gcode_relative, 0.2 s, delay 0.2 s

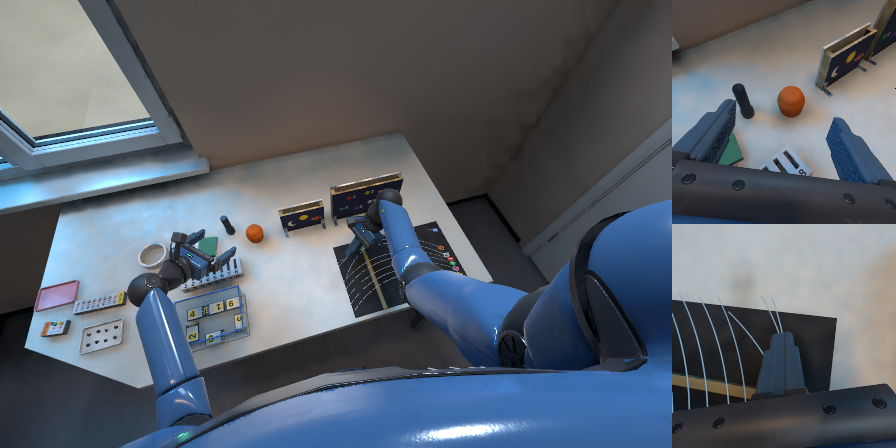R 513 -188 33, -17 54 -82, 95 30 0, 0. L 579 194 168, 69 -51 -51, -67 -72 -17, 94. Base. Head -16 57. Camera 98 -19 893, 52 -15 -84, -28 -96 0

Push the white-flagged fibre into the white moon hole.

T1 G91 G1 X0.0 Y0.0 Z0.0 A0.0 B0.0 C0.0 S12.0
